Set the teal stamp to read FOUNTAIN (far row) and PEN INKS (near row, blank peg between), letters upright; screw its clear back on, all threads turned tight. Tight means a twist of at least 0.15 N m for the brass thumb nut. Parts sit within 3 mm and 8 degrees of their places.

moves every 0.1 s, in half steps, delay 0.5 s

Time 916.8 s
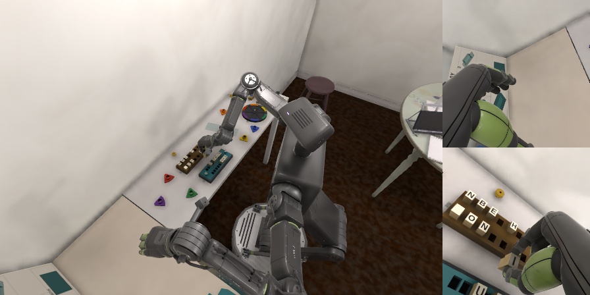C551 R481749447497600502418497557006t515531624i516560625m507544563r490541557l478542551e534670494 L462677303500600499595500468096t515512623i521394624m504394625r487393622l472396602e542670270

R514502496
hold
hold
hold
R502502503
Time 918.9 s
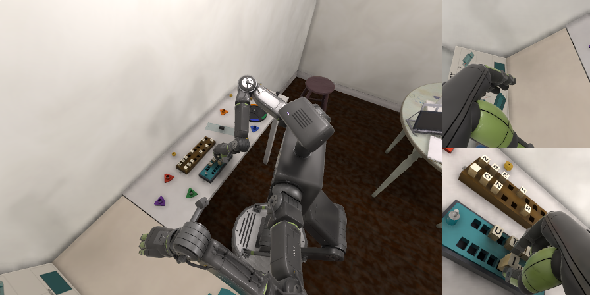C551 R499757441498600502418497557006t515531624i516560625m507545563r489542556l478542551e531673492 L462677303500600499595500468096t515512623i521394624m504394625r487393622l472396602e542670270

R503510501
R501506502
hold
hold
R503500501t502513497i502487496r500501500
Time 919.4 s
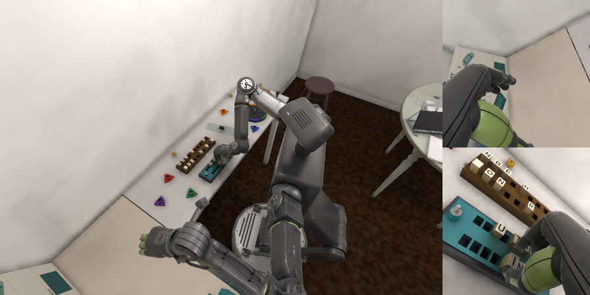C551 R499759441498600502418497557006t515531624i516560625m507545563r489542556l478542551e530675492 L462677303500600499595500468096t515512623i521394624m504394625r487393622l472396602e542670270

Rt501505499i501496499r500501500
R501488502t500499500i500501500r500499500e502486496
R501474502t500497500i500503500r500499500
R501460502t500495500i500504500
R497454502t500494499i499507499m500499505r500500503l501498502
R477464505t500497500i499505500m500499504r500499504l500499503
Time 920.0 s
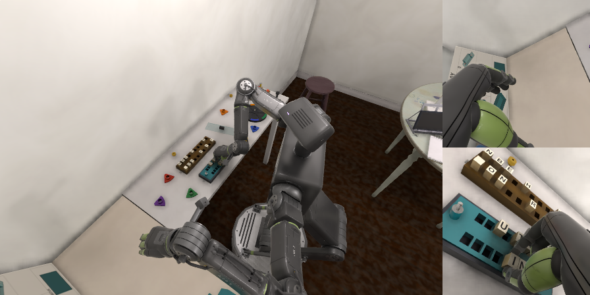C551 R499761441498600502418497557006t515531625i516560626m507545563r490543556l478542551e530676492 L462677303500600499595500468096t515512623i521394624m504394625r487393622l472396602e542670270

R457480507m500498508r500499507l501498505
R431492507t500501500m500498505l500499503
R413498509r500500504
R404500510m500500502l500500502
R402500511r500500502
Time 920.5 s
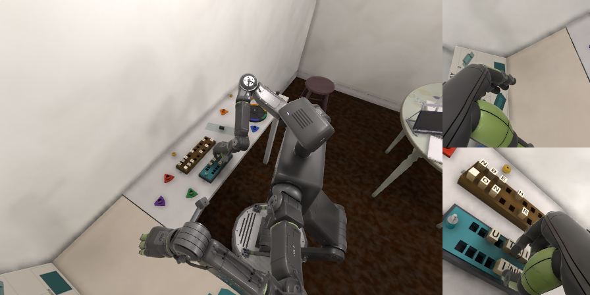C551 R498753441498600502418497557015t515525624i515567625m507544565r490542558l478541552e532671492 L462677303500600499595500468096t515512623i521394624m504394625r487393622l472396602e542670270

R407506510
R420516509m499501502l501500502
R442522506r500500501
R464522504
R487512501m500501501
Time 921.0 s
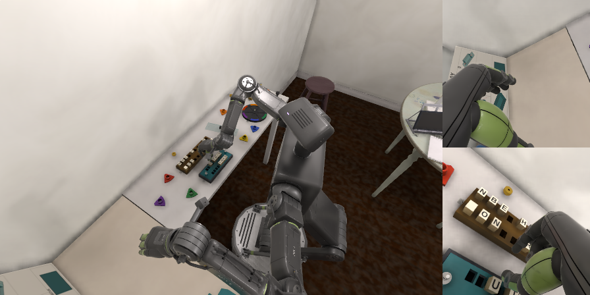C551 R476752444498600502418498557015t515526624i515569626m507542572r490541564l478539557e531672491 L462677303500600499595500468096t515512623i521394624m504394625r487393622l472396602e542670270

R498502501
hold
hold
R501510502
R501520502
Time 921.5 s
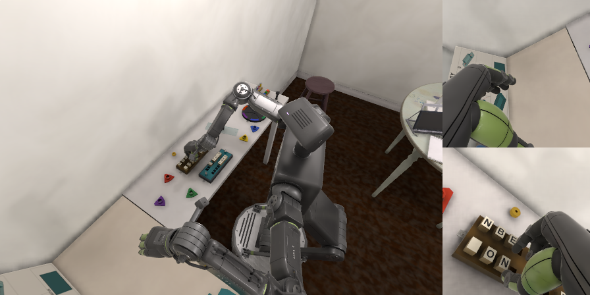C551 R459757445498600502418498557015t515526624i515569626m506543574r490541566l479539559e525678485 L461678303500600499595500468096t515512623i521394624m504394625r487393622l472396602e542670270

R503524501
R503520501t500504500i500493499e495508496
R503512501e497502495
Rt500504500i500494500e498500497
R503500501t500504500i501496500
Ri501496500
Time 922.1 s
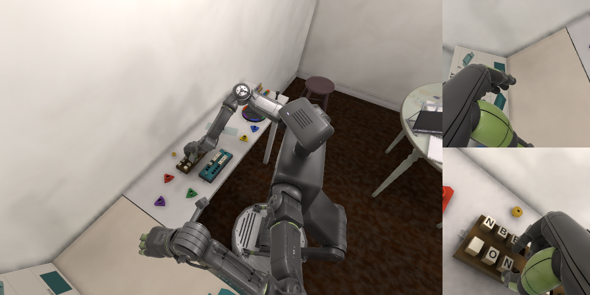C551 R459759445498600502418497557015t515526624i515569626m506543574r490541566l479539559e525680485 L462677303500600499595500468096t515512623i521394624m504394625r487393622l472396602e542670270

R501496502t500501499
R503490501t501507498i501491497m500500498r500500498l500500499
R503482501t501514496i502486495m500500497r500500497l500500497
R503478501t501516495i502485494m500500497l501500497
R503470501t501517495i502485495m500500497r500500497
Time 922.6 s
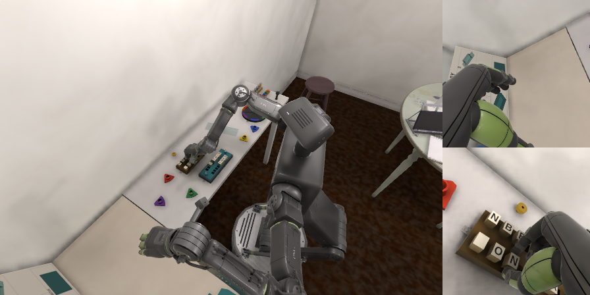C551 R459762445498600502418497557008t515530624i515562626m506544574r490541566l479539559e524681484 L462677303500600499595500468096t515512623i521394624m504394625r487393622l472396602e542670270

R504466502m500500497r500500497l501501498
R508458502t502516495m500500497l500500498
R517454501m500500497r500500497l500500498
R538466499m500500497l500500498
R558484498
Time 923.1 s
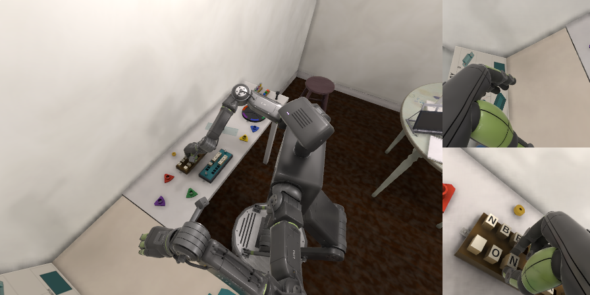C551 R459759445498600502418497557006t515531624i516560625m506544572r490541564l479539557e524679485 L461677303500600499595500468096t515512623i521394624m504394625r487393622l472396602e542670270

R575496499m500500497r500501497l500501498
R584500498
R584504498e517486515
R574506497m500501498r500501499l500501499e513488509
R553508497
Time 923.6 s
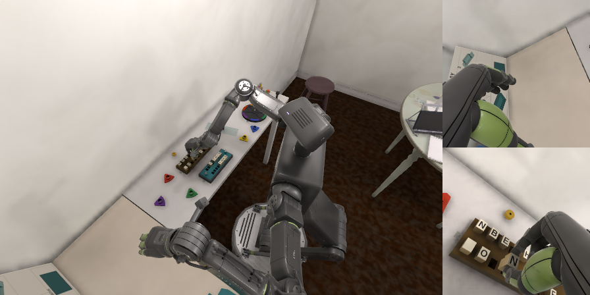C551 R463750445497600502418497557006t515531624i516560625m506544567r490540560l479540554e528673487 L462677303500600499595500468096t515512623i521394624m504394625r487393622l472396602e542670270

R533506500
R516502502r499501499
hold
hold
hold
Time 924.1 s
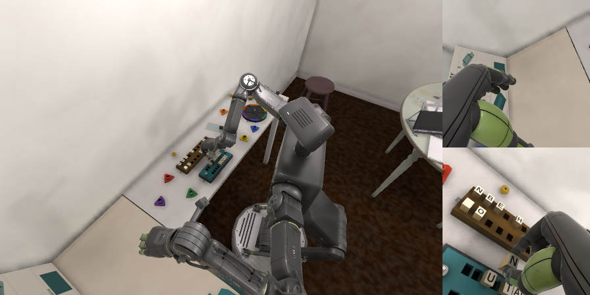C551 R482750444497600502418497557006t515531624i516560625m506544564r490541557l478541552e533670492 L462677303500600499595500468096t515512623i521394624m504394625r487393622l472396602e542670270

hold
R503502501498500501500
R503506501
R501508502497502502500
R500508500
R501510502
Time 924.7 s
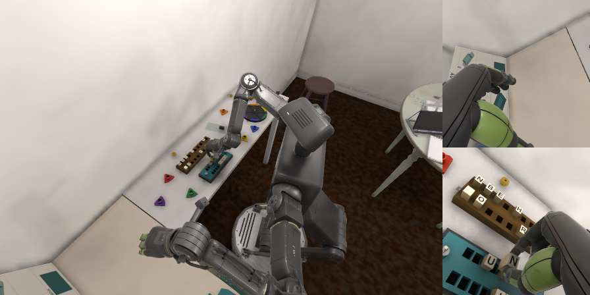C551 R488751444498600502418497557006t515531624i516560625m506545563r489543556l478542551e533670493 L462677303500600499595500468096t515512623i521394624m504394625r487393622l472396602e542670270

R503510501
R503510501
R501510502
R501510502
R503510501
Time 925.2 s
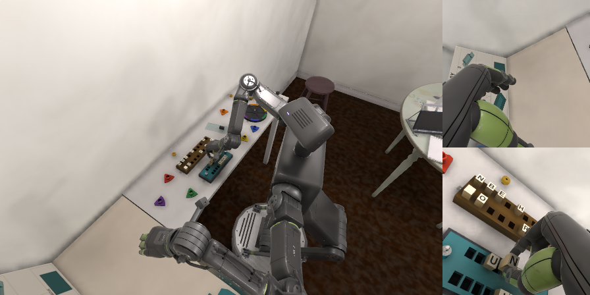C551 R488753443497600500418497557006t515531624i516560625m506545563r489543556l478542551e533671493 L462677303500600499595500468096t515512623i521394624m504394625r487393622l472396602e542670270

R503508501
R501508502
R501510502
R501510502
R503510501
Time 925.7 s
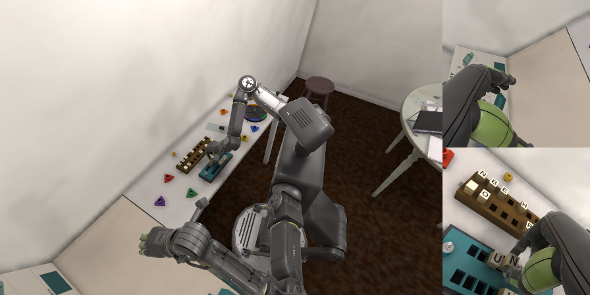C551 R488756443497600500418497557006t515531624i516560625m506545563r489543556l478542551e532673493 L462677303500600499595500468096t515512623i521394624m504394625r487393622l472396602e542670270

R503510501
R501506502
R501502502
hold
hold
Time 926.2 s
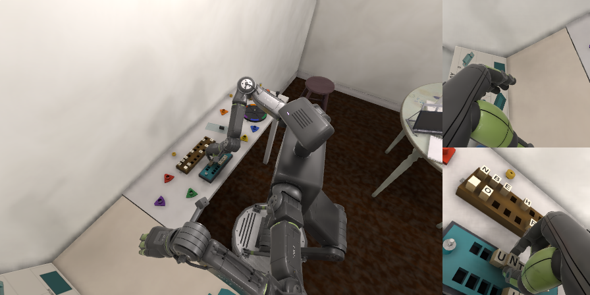C551 R488760443497600500418497557006t515531624i516560625m506545563r489543556l478542551e531675493 L462677303500600499595500468096t515512623i521394624m504394625r487393622l472396602e542670270

hold
R503500501t501508498i501492498
Rt500499500i500499500
R501488502t500498500i500502500
R501474502t500496500i500504500
R501460502t500495500i499507500m500500502r500499502l500499501
R497454499m500501504r501497503l500500503
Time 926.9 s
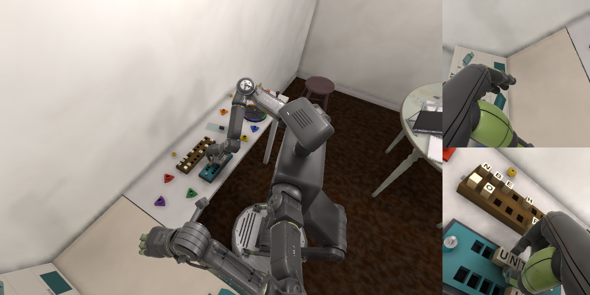C551 R488761443497600500418497557006t515531624i516560625m506545563r489543556l478542551e530677492 L462677303500600499595500468096t515512623i521394624m504394625r487393622l472396602e542670270

R481464496t500499500m500500505r500498506l500499504
R460480490m500498508r500499504
R437492483502498499500m500498506r500500503l501498505
R420498480r500500502l501498503
R412500478m500500502r500500502l501499503
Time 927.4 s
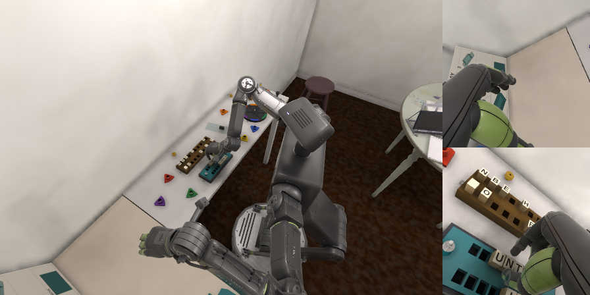C551 R488757443497600500418497557013t515527624i515565626m506545563r489542556l478542551e532674493 L462677303500600499595500468096t515512623i521394624m504394625r487393622l472396602e542670270

R411500476500500500500m500500502r500500502
R417506478r500500502l500500502
R428516480r500500502
R448522486
R470520493501500502500
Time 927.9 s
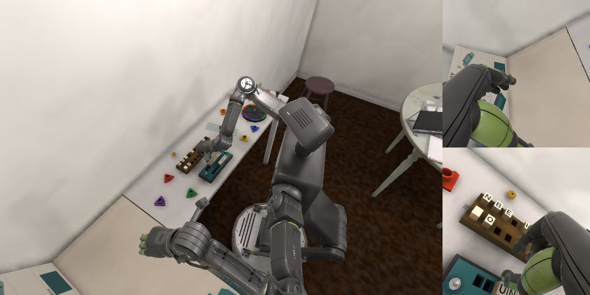C551 R477752441497600501418497557015t515526624i515569626m507543572r490540562l478540557e528673487 L462677303500600499595500468096t515512623i521394624m504394625r487393622l472396602e542670270

R487512499
hold
hold
hold
R501508502
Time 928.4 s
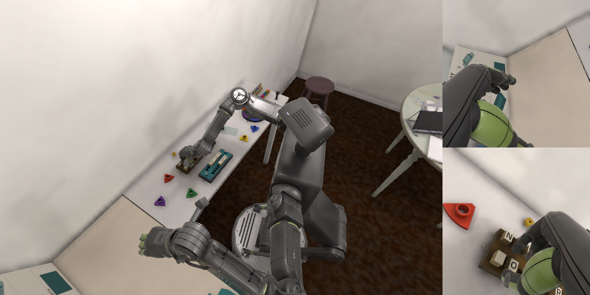C551 R455754435498600501418498557015t515526624i515569626m507543574r490540565l478539560e520679476 L461677303500600499595500468096t515512623i521394624m504394625r487393622l472396602e542670270

R501520502
R503524501
R503518501t500504500i501492499
R503510501
R503504501t500504500
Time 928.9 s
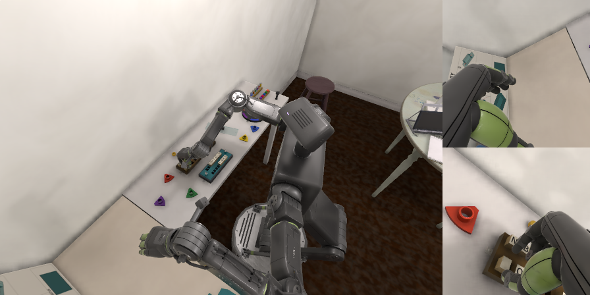C551 R452757434498600502418497557015t515526624i515569626m507543574r490540566l478539560e519681474 L462677303500600499595500468096t515512623i521394624m504394625r487393622l472396602e542670270

Rt500504500i500496500
Ri500501500
R501496502t501504499i501495499l501500499
R502490503t501509497i502489496m500500497r500500498l501500497
R502482503t501514495i502483494r500500497
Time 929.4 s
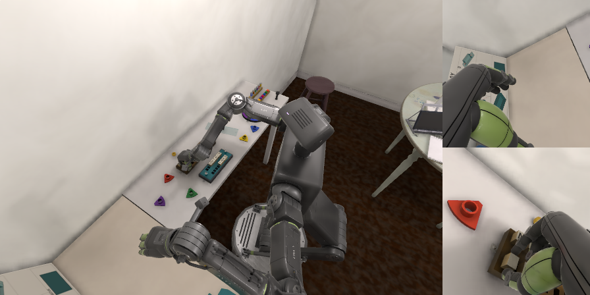C551 R452762434497600502418497557009t515529624i515563625m507543574r490540566l478539560e518684474 L461677303500600499595500468096t515512623i521394624m504394625r487393622l472396602e542670270

R503478501i502485495m500500497r500500497l501500497
R503472501t501515495m500500497r500500497l501501497
R503466501m500500497r500500497
R510456501m500500497r500500497l500500498e508468502
R521454503i502485495m500500497r500501497l500500498
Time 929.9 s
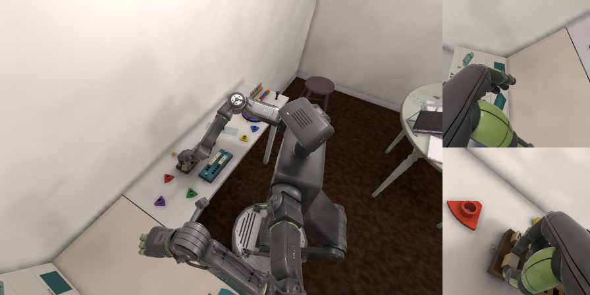C551 R452761434497600502418497557006t515531624i516560625m507543572r490540565l479539558e519684474 L461677303500600499595500468096t515512623i521394624m504394625r487393622l472396602e542670270

R544466505
R566484507t501514496m500500497r500501498l500501498
R587496510
R600498512m500500497r500501498
R605498511
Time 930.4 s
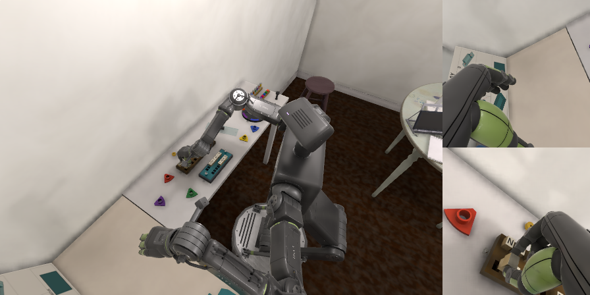C551 R452754434497600502418497557005t515532624i516560625m507544568r490540560l479540555e520679475 L461678303500600499595500468096t515512623i521394624m504394625r487393622l472396602e542670270

R605500511m500501498l500501499
R596504509r499501499
R586508509
R564508507
R539506506
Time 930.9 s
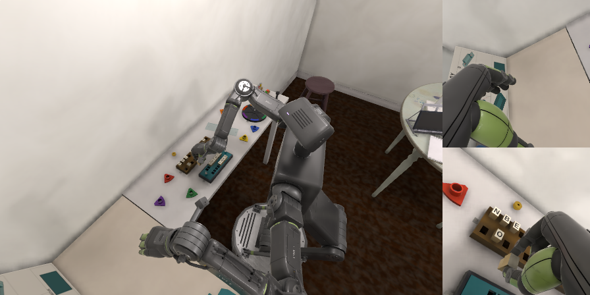C551 R471749436497600502418497557006t515531624i516560625m507544564r490541557l479540552e526671483 L462677303500600499595500468096t515512623i521394624m504394625r487393622l472396602e542670270

R518502503
hold
hold
hold
hold
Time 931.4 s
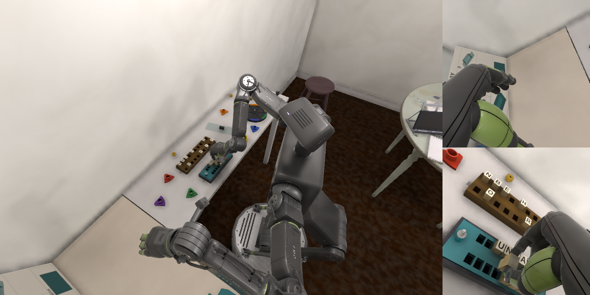C551 R494751438497600502418497557006t515531624i516560625m507545563r490542556l478541551e531669489 L462677303500600499595500468096t515512623i521394624m504394625r487393622l472396602e542670270

R501500502
R499504503
R499506503
R501508502
R501510502
R501510502
R501508502
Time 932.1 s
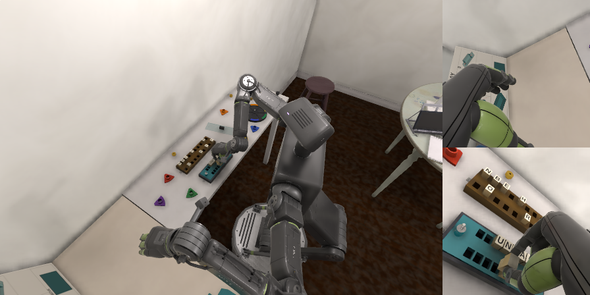C551 R496751438498600502418497557006t515531624i516560625m507545563r490542556l478541551e531669489 L462677303500600499595500468096t515512623i521394624m504394625r487393622l472396602e542670270

R501508502
R503508501
R503508501
R501508502e496500493
R501508502
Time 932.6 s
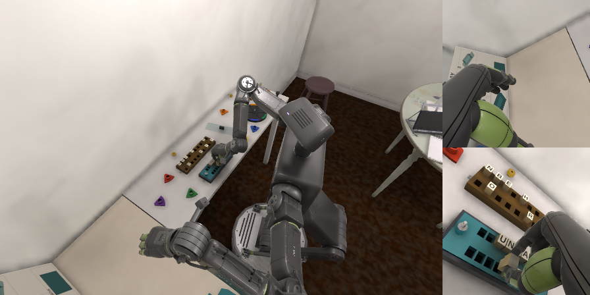C551 R496754438498600502418497557006t515531624i516560625m507545563r490542556l478541551e530671489 L462677303500600499595500468096t515512623i521394624m504394625r487393622l472396602e542670270

R501508502
R503510501
R503508501
R501508502
R501508502
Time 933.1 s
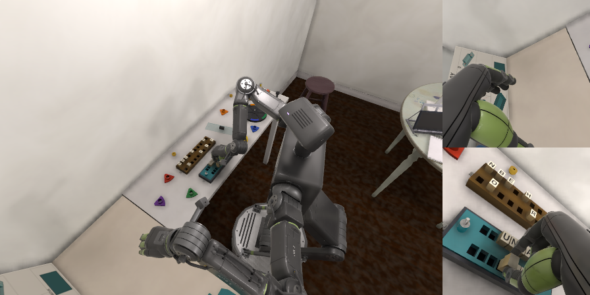C551 R496757438498600502418497557006t515531624i516560625m507545563r490542556l478541551e529672488 L462677303500600499595500468096t515512623i521394624m504394625r487393622l472396602e542670270

R503508501
R503508501
hold
R501500502
hold
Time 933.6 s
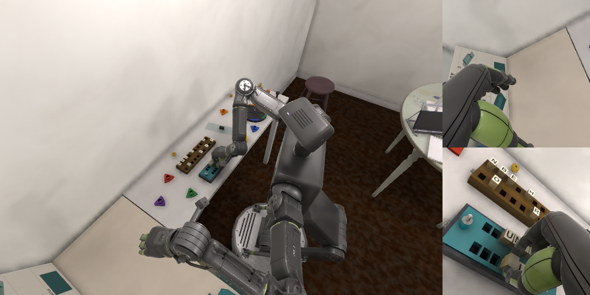C551 R496759438498600502418497557006t515531624i516560625m507545563r490542556l478541551e528674488 L462677303500600499595500468096t515512623i521394624m504394625r487393622l472396602e542670270

hold
R501500502t501508498i501492498
Rt501500500i500499500
R501490502t500498500i500502500
R501476502t500496500i500504500
R501460502t500496500i500504500
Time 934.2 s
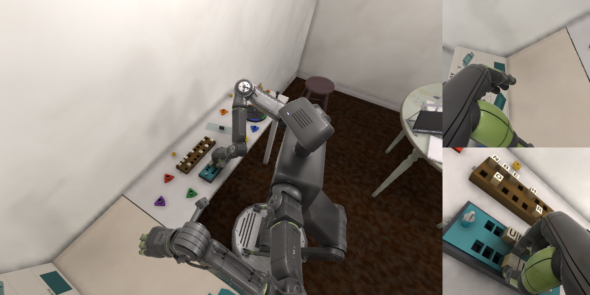C551 R496761438498600502418497557006t515531624i516560625m507545563r490542556l478541551e527675488 L462677303500600499595500468096t515512623i521394624m504394625r487393622l472396602e542670270

R497452502i500504500m500500501
R476464504t500499500i500503500m500499505r500498503l500499504
R453480504i500503500m500498507r500498506l500499503
R428494503m499498507l501498506
R408498505m499500503l501499504
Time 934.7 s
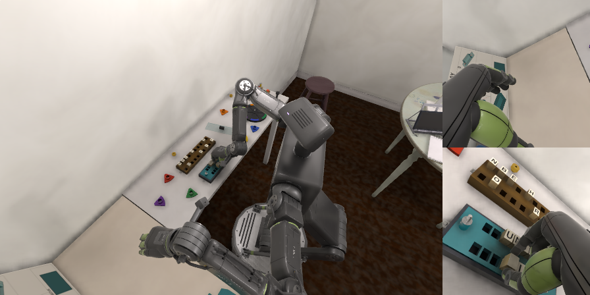C551 R496758438498600502418497557011t515528624i516563625m507545562r490542556l478541551e528674488 L462677303500600499595500468096t515512623i521394624m504394625r487393622l472396602e542670270

R398498504m500500502r500500502l500500503
R394498506m500500502r500500502l500500502
R394500506m500500502
R394500506m500500502r500500502
R403508505m500501502r500500502l501500501
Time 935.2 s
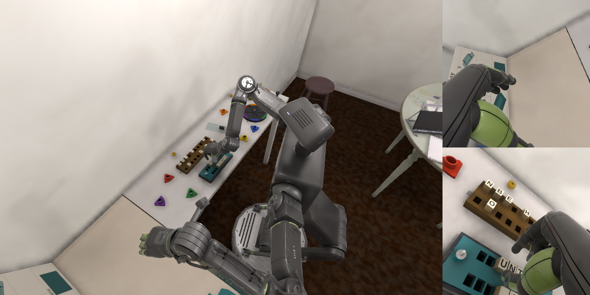C551 R486752438498600502418497557014t515526624i515568625m507543569r490540561l478540555e530670488 L462677303500600499595500468096t515512623i521394624m504394625r487393622l472396602e542670270

R414514503
R439520501
R463518502m500500501
R485512503m500500501
hold
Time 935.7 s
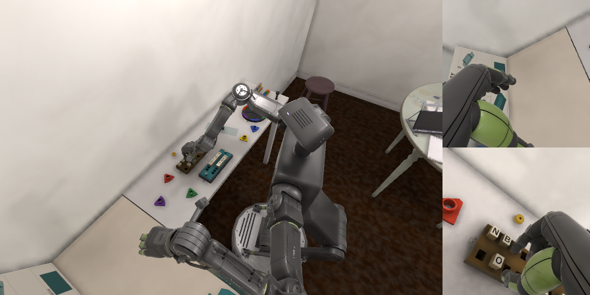C551 R455752440498600502418498557014t515526624i516568626m506542572r490540565l478539559e523676481 L462677303500600499595500468096t515512623i521394624m504394625r487393622l472396602e542670270

hold
hold
R501508502
R501520502
R502524499
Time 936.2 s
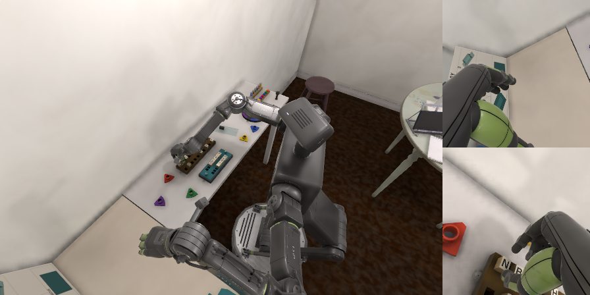C551 R443757440498600502418497557015t515526624i516568626m506543574r490540566l479539560e519683474 L462677303500600499595500468096t515512623i521394624m504394625r487393622l472396602e542670270

R503520501t500504500i500495500
R503512501
R501504502t500504500i500495500
R501500502t500503500i500494500
Rt500503500i500494500
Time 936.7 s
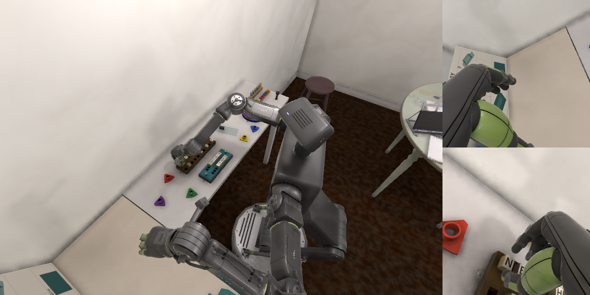C551 R443760440498600502418497557015t515526624i516568626m506543574r490540566l479539560e518685474 L462677303500600499595500468096t515512623i521394624m504394625r487393622l472396602e542670270

R503494501t500499500i500498499
R503488501t500505499i501494498m500500499l500500499
R503482501t501512496i502488495m500500497r500500497l500500497
R504478502t502518495i503485495l501500497
R504472502m500500497r500500497
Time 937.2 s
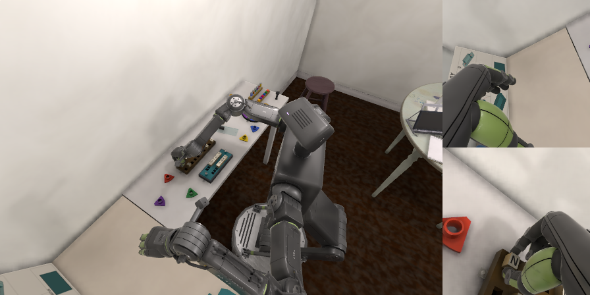C551 R442762440497600502418497557008t515530624i516562626m506543574r490540566l479539560e518687473 L462677303500600499595500468096t515512623i521394624m504394625r487393622l472396602e542670270

R503466501m500500497r500500497l501501498
R507456500t501515495i501485494m500500497l501500498
R519454500i501484494m500500497r500500497l500500498e509466506
R541468497m500500497r500501497l500500498e514464515
R563486495
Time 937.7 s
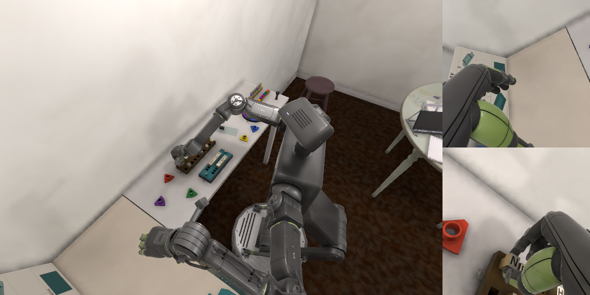C551 R443759440497600502418497557006t515531624i516560625m507543572r490540563l479539557e518685473 L462677303500600499595500468096t515512623i521394624m504394625r487393622l472396602e542670270

R581496493m500500497r500501498l500501498
R590496492
R596498490m500500497r500501498l500501498
R598498489
R596498490
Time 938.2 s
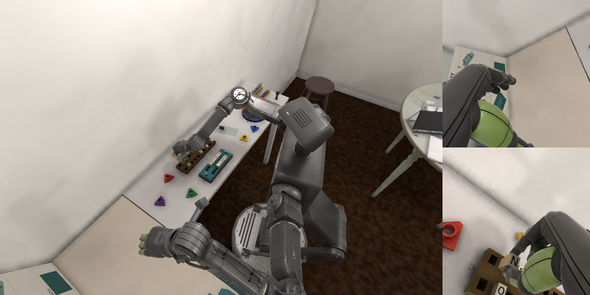C551 R449750439497600502418497557006t515531624i516560625m507544567r490540559l479540554e521677476 L462677303500600499595500468096t515512623i521394624m504394625r487393622l472396602e542670270

R596500490i503485495m500501499r500501499l500501499
R590502492
R578506492
R558508494
R536506496
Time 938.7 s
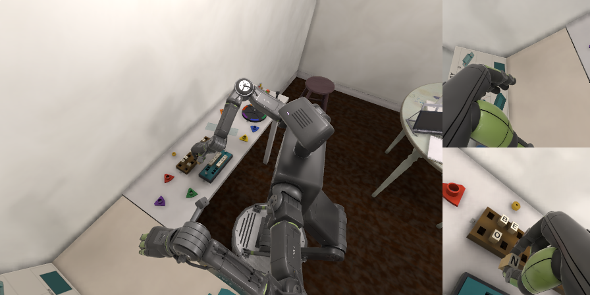C551 R473750437497600502418496557006t515531624i516560625m507544563r490541557l478541551e526671483 L462677303500600499595500468096t515512623i521394624m504394625r487393622l472396602e542670270

R519504500e498494494
hold
hold
Rt503515495r499501500
hold
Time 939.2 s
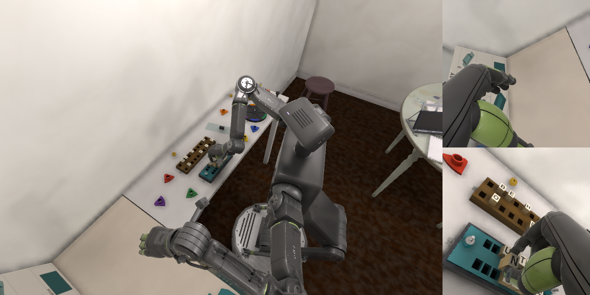C551 R493751434497600502418497557006t515532624i517560625m507545563r490542556l478542551e529669486 L462677303500600499595500468096t515512623i521394624m504394625r487393622l472396602e542670270

R500502500500502500500
R500508500499504498500
R501510502
R501510502
R501510502
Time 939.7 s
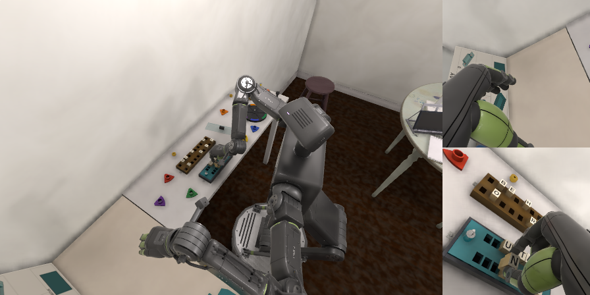C551 R494751434498600502418497557006t515532624i517560625m507545563r490542556l478542551e528669485 L462677303500600499595500468096t515512623i521394624m504394625r487393622l472396602e542670270

R503510501
R503510501
R501510502
R501510502
R501510502
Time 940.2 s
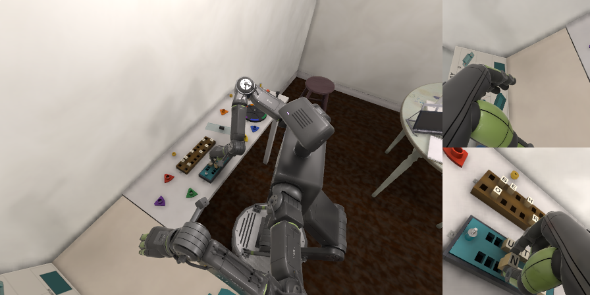C551 R494754434498600501419498558006t516532624i517560626m507545563r489543556l478542551e528670485 L462677303500600499595500468096t515512623i521394624m504394625r487393622l472396602e542670270

R501508502
R501508502
R503510501
R503510501
R503510501
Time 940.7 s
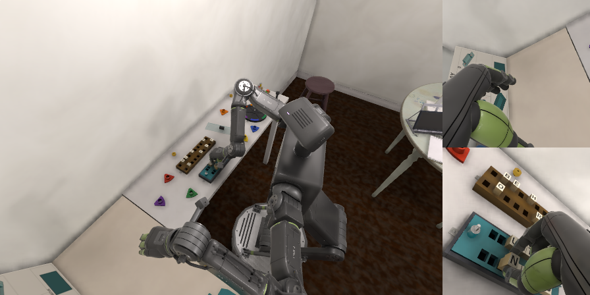C551 R494757434498600501419498558006t516532624i517560626m507545563r489543556l478542551e526672484 L462677303500600499595500468096t515512623i521394624m504394625r487393622l472396602e542670270

R501508502
R501504502
hold
hold
R503500501t502511497i501488496
